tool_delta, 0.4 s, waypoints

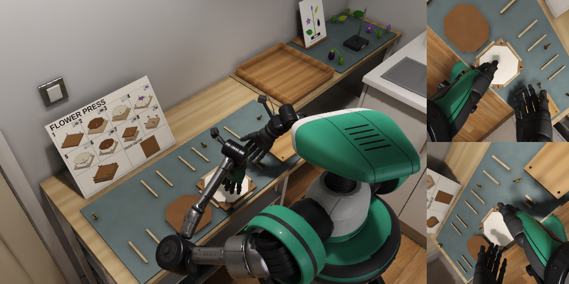R 85 1011 935, -79 41 -46, 9 81 58, 29, tips 55 104 75, 27 144 97, 4 153 102, -18 145 97, -40 123 85. L 103 1021 893, 56 54 63, 54 -82 22, 30, tips 56 -104 74, 27 -143 97, 5 -154 102, -17 -145 98, -40 -120 88. Base. Camera 1173, 0 71 70, 100 0 0

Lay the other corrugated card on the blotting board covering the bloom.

R496492534492496499499t500500500i500499500m500500500r500499500l500500500 L539459453499514519499t500500500i500500500r500500500l499497497 B500500500
